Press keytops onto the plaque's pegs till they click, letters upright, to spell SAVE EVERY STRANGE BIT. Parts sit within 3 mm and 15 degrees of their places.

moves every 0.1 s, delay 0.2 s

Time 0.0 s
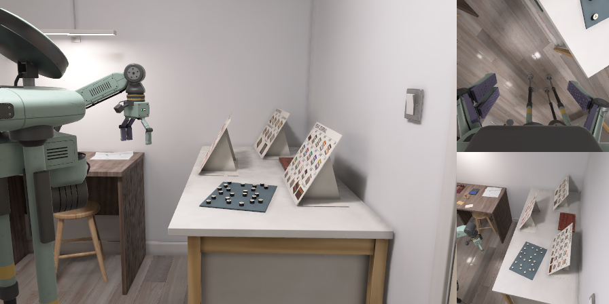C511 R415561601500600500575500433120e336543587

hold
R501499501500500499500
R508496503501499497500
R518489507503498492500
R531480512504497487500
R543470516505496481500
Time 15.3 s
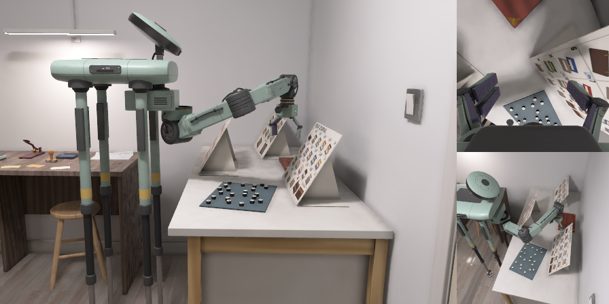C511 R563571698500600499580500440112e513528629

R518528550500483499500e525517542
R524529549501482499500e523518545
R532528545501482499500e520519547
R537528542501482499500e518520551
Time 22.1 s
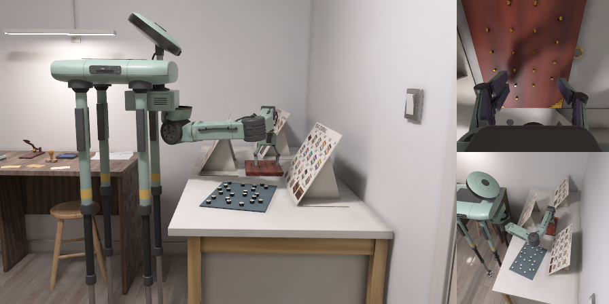C511 R545601722500600500600500499090e522550635

R491474467500508500500
R487481453500511501500
R484486444500514501500e466495453
R483493438499515501500e456490449
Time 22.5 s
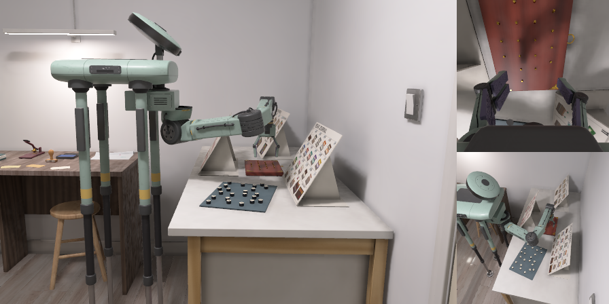C511 R542591710501600501599500488090e515545624

R482497437499516500500e447483450
R482500440499515501500e447491455
R484500444500514501500e449499462
R488501456500511501500e460504473
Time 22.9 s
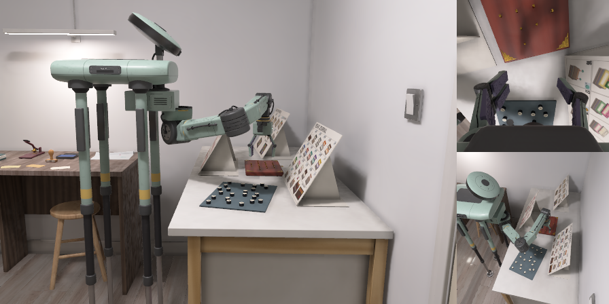C511 R535588687501600500595499469090e494541604

R491501467499508501500
R495500482499505501500
R497500491
R499500496500501500500
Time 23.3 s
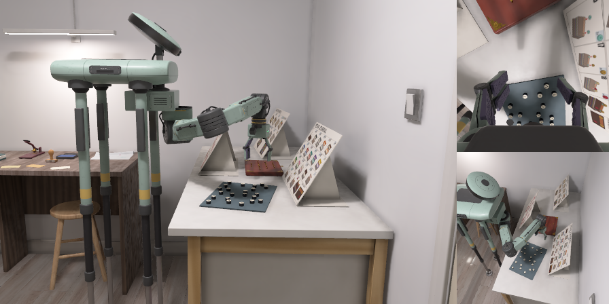C511 R530589670500600500589500455090e481543595

hold
hold
hold
hold
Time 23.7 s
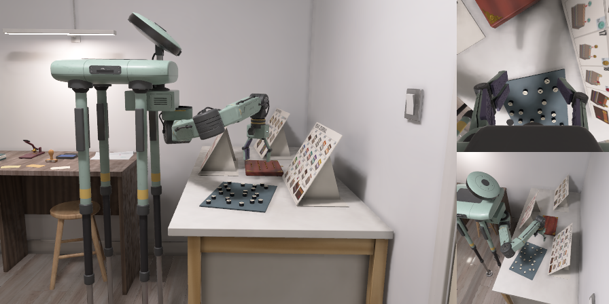C511 R529588669500600500589500454090e480543595

B496500496
B486501483
B472504466
B459506450
B450508440
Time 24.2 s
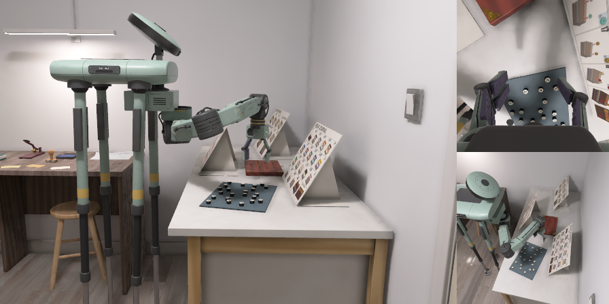C511 R524589663500600500586501450090e471543591

B448508437
B451507441
B459506449
B471504464
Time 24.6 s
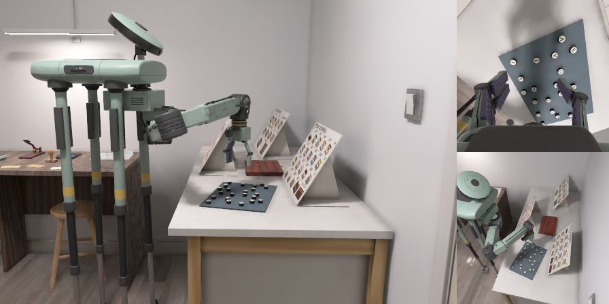C511 R502588644500600500578500437090e434543581

B487502483
hold
hold
hold
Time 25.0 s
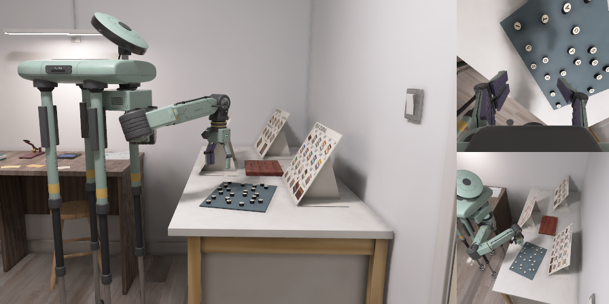C511 R488588636501600501572500430090e419543579

hold
hold
hold
R500506500500500500460
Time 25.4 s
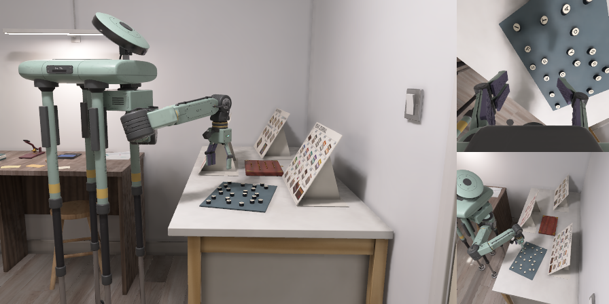C511 R489588636500600500572500431090e420543579

R500514500500500500460
R500524500500500500460
R500530501500501500460
R500529501500501500460e499511498
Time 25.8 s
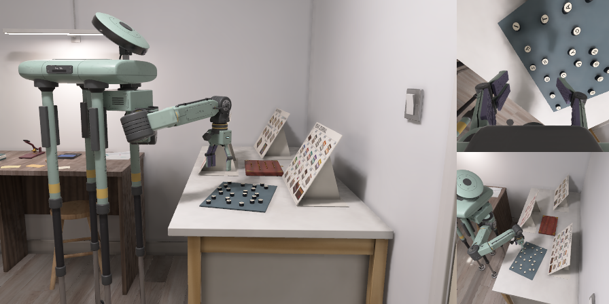C511 R489594636500600500572500431077e420546578

R500525500500500500460
R500517500499500500464
R500509500
hold
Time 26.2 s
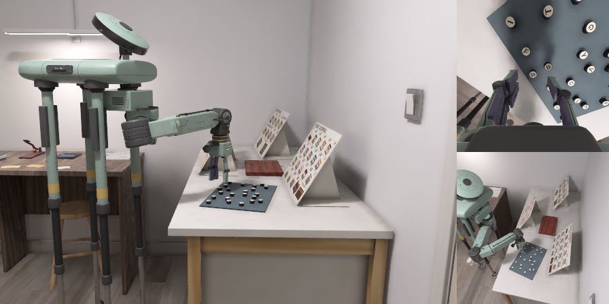C511 R489604636500600500571500430046e420551578

hold
R500500500
hold
hold
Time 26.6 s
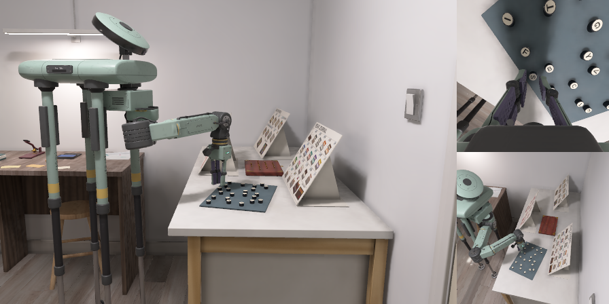C511 R489605636500600500571500430024e420551578

R501505500
R501511500
R501513500
R500510500501499500490
R500506500
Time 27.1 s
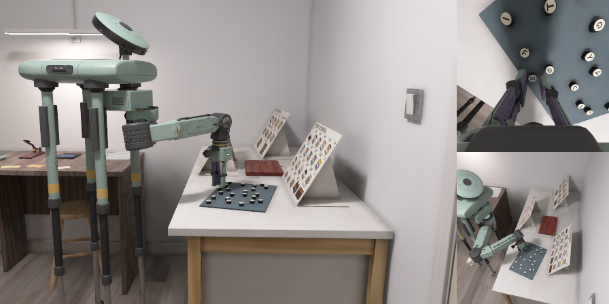C511 R489608636500600500571500430024e421553577

R500502500500500500500
hold
R500499500500500500492
R500492500500500500492
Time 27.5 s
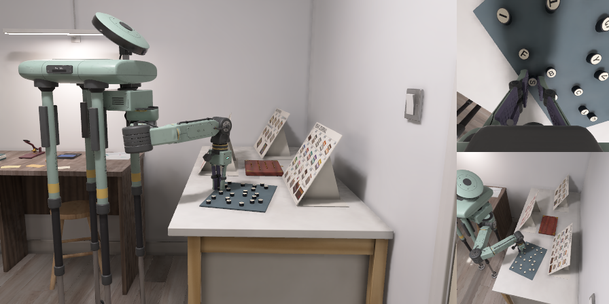C511 R489610636500600500572500430017e420554577

R501485501500500500492
R505480508500499500500
R510479518500497500500e521484506
R519482533500494500500
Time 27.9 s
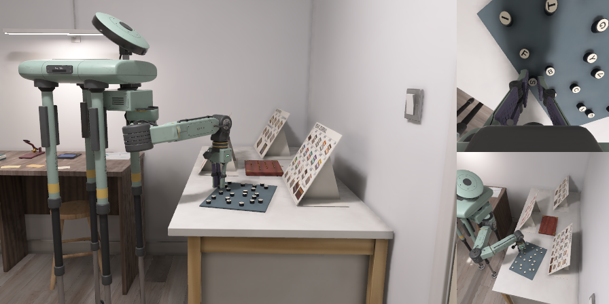C511 R489606636500600500572500430016e422552578

R526486545500491500500
R532492556500489500500e564489527
R535496561500488499500e567491535
R537498564500488499500e566495541
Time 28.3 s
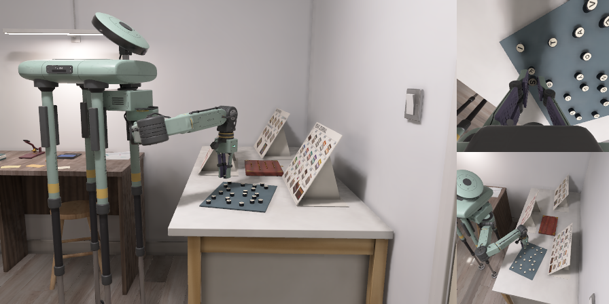C511 R498599651499600500578501438016e443546585

R537500563501488499500e560499545
R537501565501488499500e556498551
R537501564501488499500e550500554
R536500562501488499500e543501555
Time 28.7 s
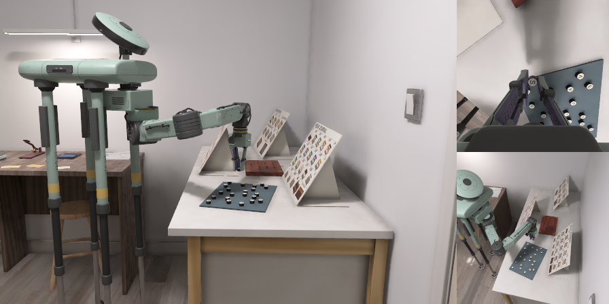C511 R514599678499600500588501453016e470544604

R537500563501488499500e539502560
R538500564500488499500e534502564
R537500563500488499500e529503567
R537501563500488498500e523504569
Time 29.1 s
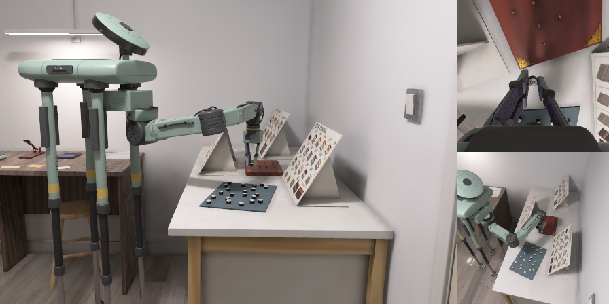C511 R530598704499600500595501469016e487544630

R537502562501488498500e517506571
R536504560501488499500e511506574
R532506553501489499500e504505569
R526507541500492498500
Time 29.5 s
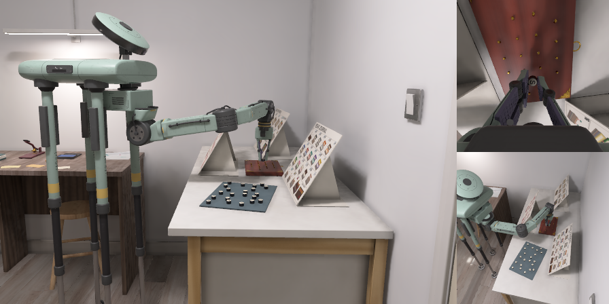C511 R545599731499600500599501486016e496546661

R520507530500494498500
R512505517
R507503507501498499500
R504501501
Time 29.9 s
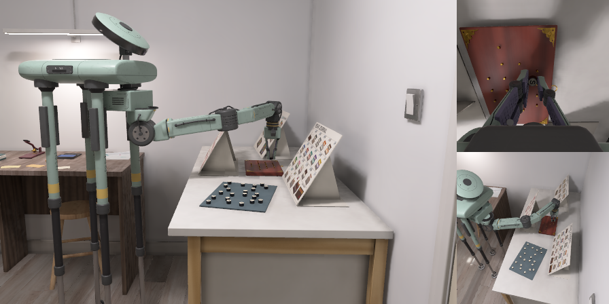C511 R555601747499600500600501497016e495549681

hold
hold
hold
hold
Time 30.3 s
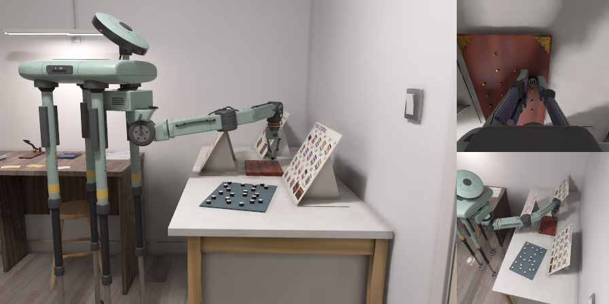C511 R556601748500600501600500498016e495549682

hold
R500503499
R499506498
R499507497
R500506498
R500506499
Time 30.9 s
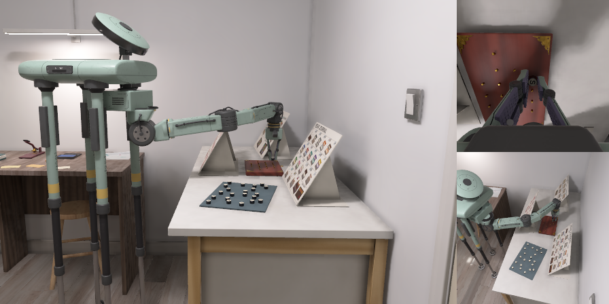C511 R556603748500600500600500498016e495550681

R500508500
R500510500
R500510500
R500508499
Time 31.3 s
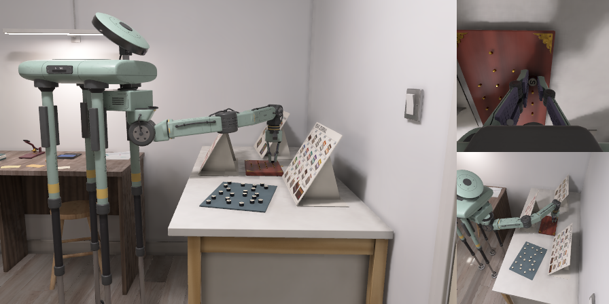C511 R556606747500600500600500498016e495552680

R500508499499500500500
hold
hold
R500510500
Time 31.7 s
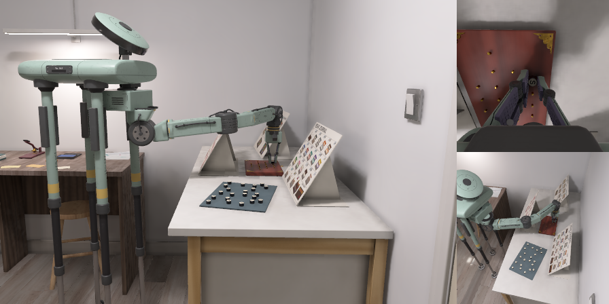C511 R556606747501600500600499498016e495552680

R500511500
R500511499
hold
hold
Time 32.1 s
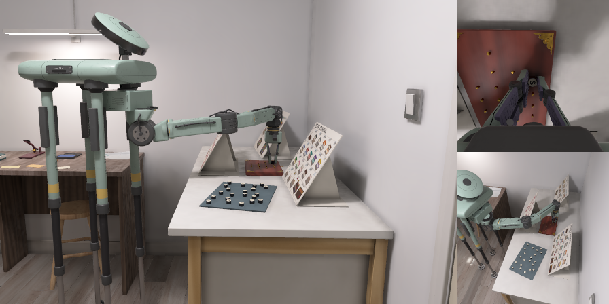C511 R556607747501600500600499498017e495552680

hold
R500504500
R500500500500500501510
R500499500500500501505
hold
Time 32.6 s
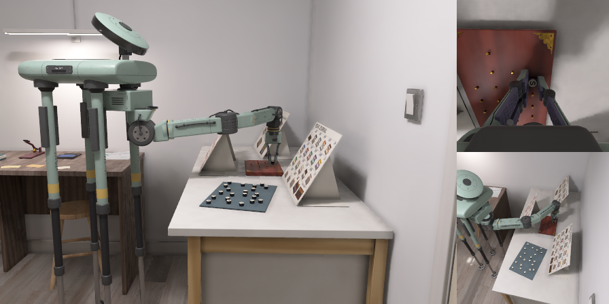C511 R556607747500600500600500498018e495552680

R500499500
R500499500
R500493500
R500487500500500500487
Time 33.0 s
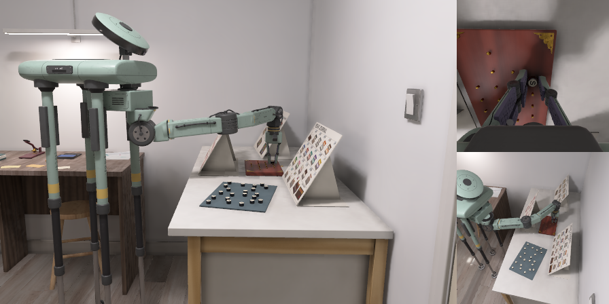C511 R556607747500600500600500498021e495552680

R500489500
hold
hold
R500501500
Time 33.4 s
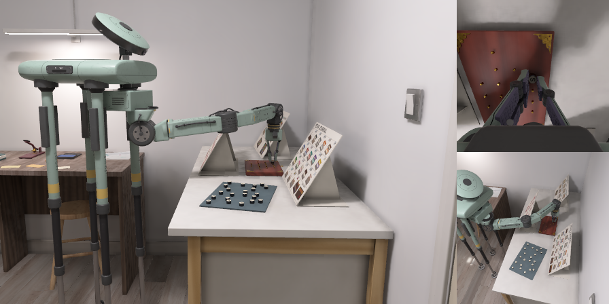C511 R556603747500600500600500498007e495550680

R500502500e500498500
R500505500e500499499
R500513500e501503499
R500521500
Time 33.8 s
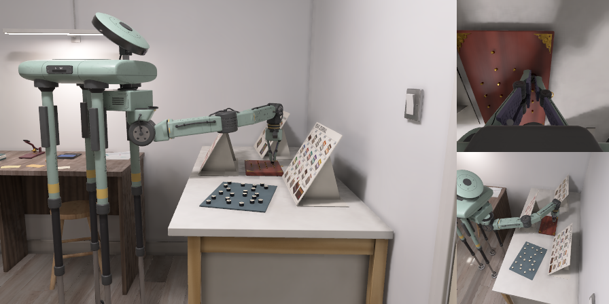C511 R556604747500600500600500498007e495550680

R500521500
hold
R500520500499500501500
hold
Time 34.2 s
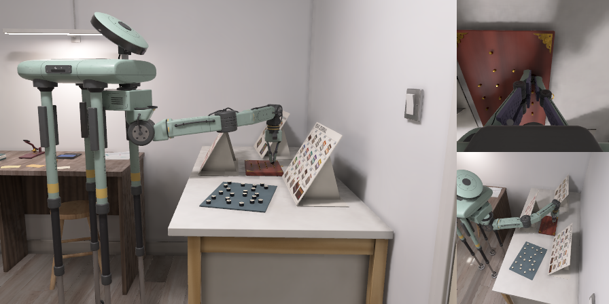C511 R556605747501600501600499498007e495550680

R500517500
R501504500
R500491498
R498483491500501500500
R494479482500502500518
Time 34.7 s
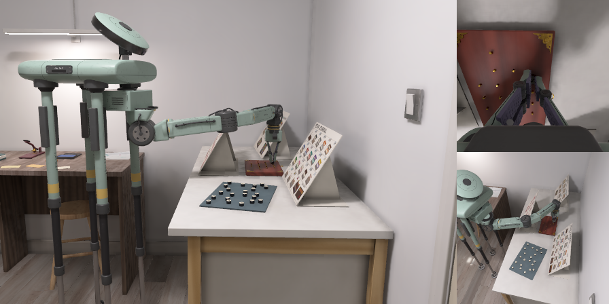C511 R556603747500600500600500498007e495550680

R491486467500504500500e502489458
R488493455500505500500e501491444
R485496443500506500500e497494433
R482498438500506501500e492497432
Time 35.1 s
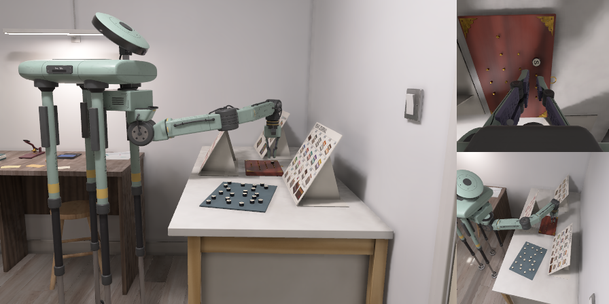C511 R551598732501600500600499492024e496546664

R482500436500507501500e487498433
R482500436500507501500e482499436
R481500435500507501500e478499439
R481500436500507501500e475500444
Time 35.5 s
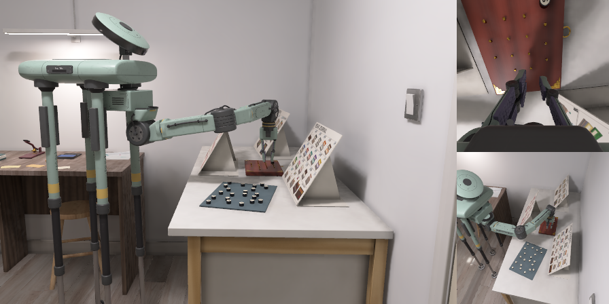C511 R544597709501600500599499483025e490545636

R482500437500507501500e472500448
R482501437500507501500e469501451
R482504436499507501500e466503454
R482507435499507501500e463505456
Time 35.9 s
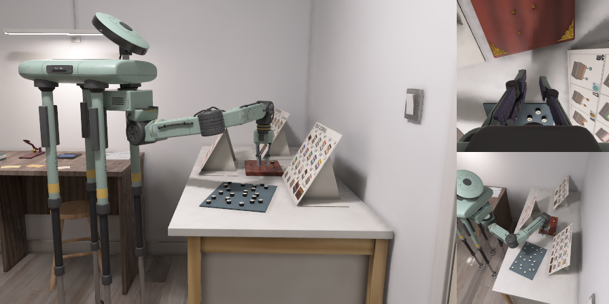C511 R535597679501600500596499472025e478545613

R483512440500506501500e463507461
R485515445500506501500e464507466
R488515457500505501500
R491512469499503501500
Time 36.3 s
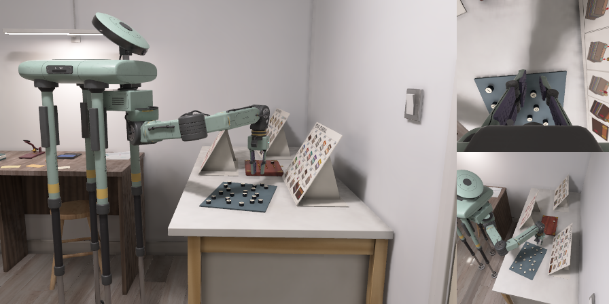C511 R528603654501600500593500464025e461547596

R495508482
R498504491500501500500
hold
hold
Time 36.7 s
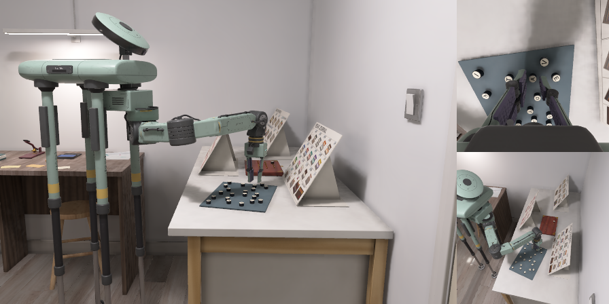C511 R526605648500600501592500461025e455550591

hold
hold
hold
hold
hold
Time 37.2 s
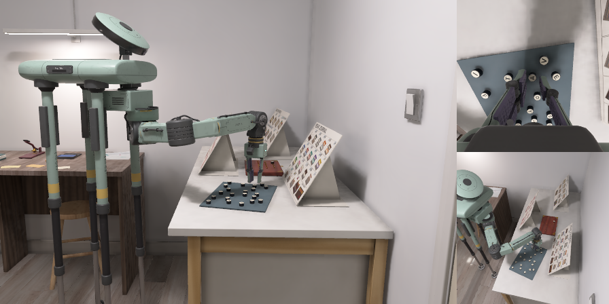C511 R526605648500600500592500461025e455550591

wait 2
R500506500
R499511500
R499513500
R500511500500500500489
hold
R500502500
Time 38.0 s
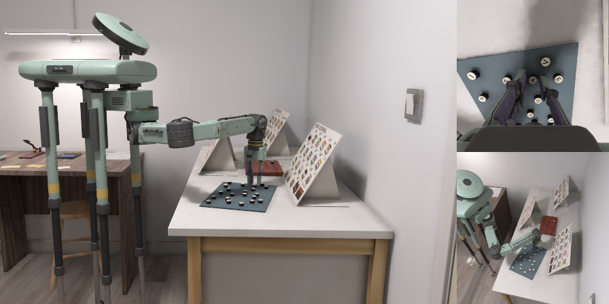C511 R525610648500600500592500461025e455553591

hold
R500499500500500500492
R500493500500500500492
R501485501500501500492e501489502
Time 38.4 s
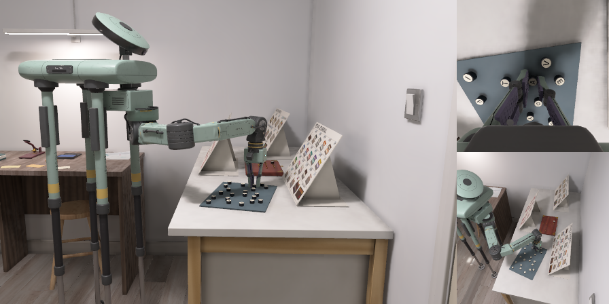C511 R525610648500600500592500461016e455553591

R502479507500506500500
R504478515500513500500
R508482526499522500500
R512486536500531500500e525484523
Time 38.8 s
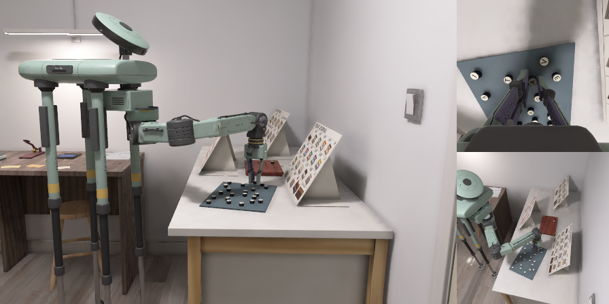C511 R526604650500600500590500456016e457548592

R515491546500539500500
R515496550500543500500
R515499552500545500500e531491535
R516500551500545500500e529491537
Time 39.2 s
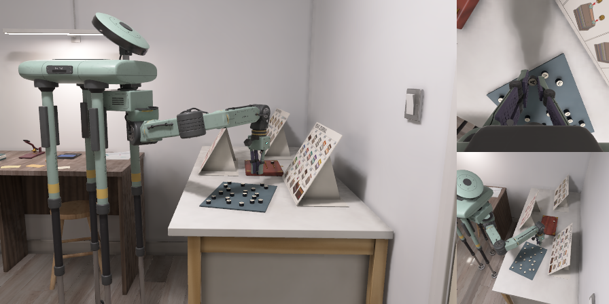C511 R531599666500600500560500420016e469543604

R516500551500545499500e527491539
R516501551500545499500e524494540
R516500551501545499500e523495543
R516500552501546499500e521495545
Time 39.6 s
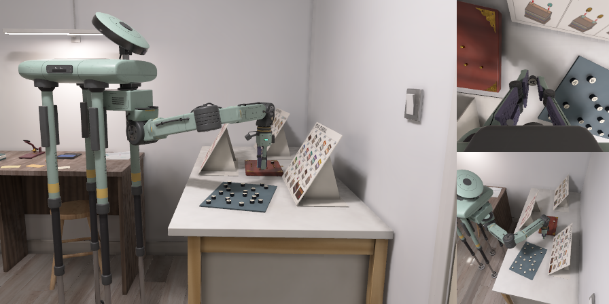C511 R538599687499600499499499400016e482539621

R516500551500545499500e519496547
R516500551500545499500e517498549
R516501552500546499500e514500551
R516501551500545499500e511501553
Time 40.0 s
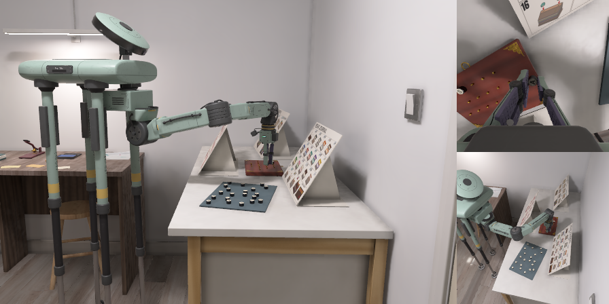C511 R546599711499600499432499427016e490538641

R515503547500541499500e507504550
R514505544501539499500e505505548
R511507534501531499500
R508506525500523499500
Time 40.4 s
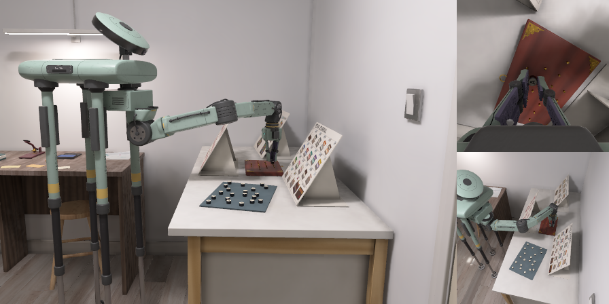C511 R552600729499600499404499473016e494539663

R505505514500514500500
R503502506500506500500
R501500501
R500500501
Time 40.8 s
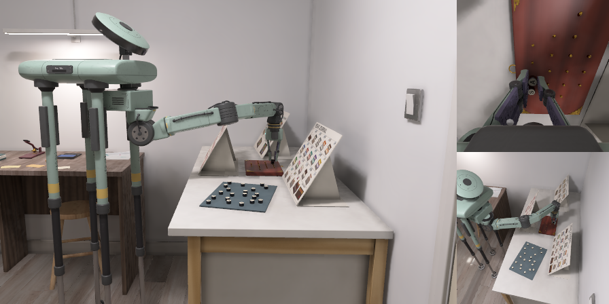C511 R555602739499600500400499502016e495542672

hold
hold
hold
R499504500500495500500
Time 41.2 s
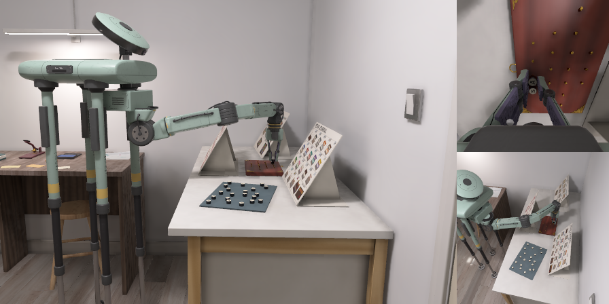C511 R555602739500600500400500502016e495542673

R499509500500490500500
R500510501500492500500
R500509500
R500506500
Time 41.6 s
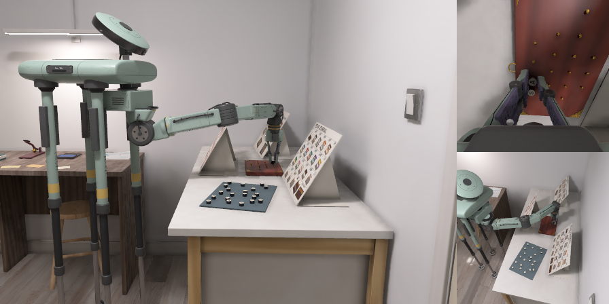C511 R555605739500600500400500493016e495543672

R500504500
hold
R500501500
hold
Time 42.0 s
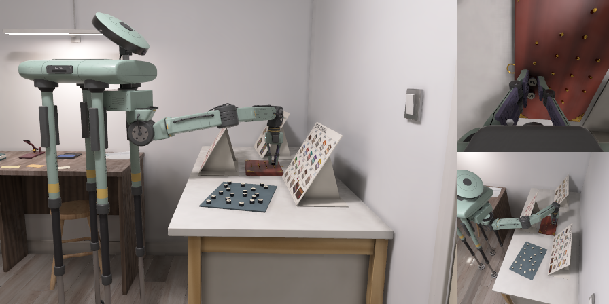C511 R555606739500600500400500493016e495544672

hold
hold
R500500500500500500510
R500500500500500500505
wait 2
R500499500
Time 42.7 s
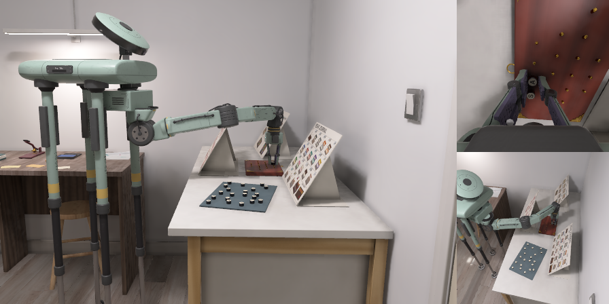C511 R555606739500600500400500492021e495544672

R500494500
R500490500500500500487
R500491500
R500496500
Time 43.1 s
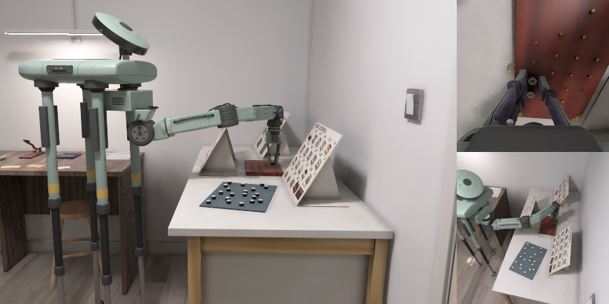C511 R555604739500600500400500493018e495543672

hold
R500502500
hold
R500504500
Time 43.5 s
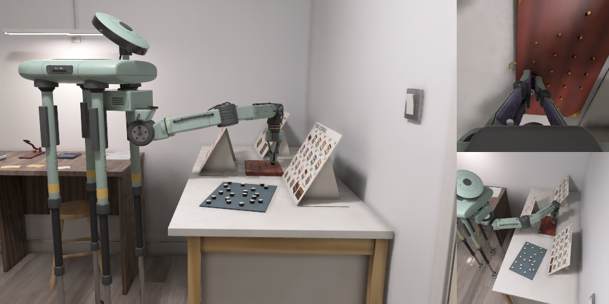C511 R555603739500600500400500492007e495543672

R500513500e500502499
R500520500
R500519500
R500519500
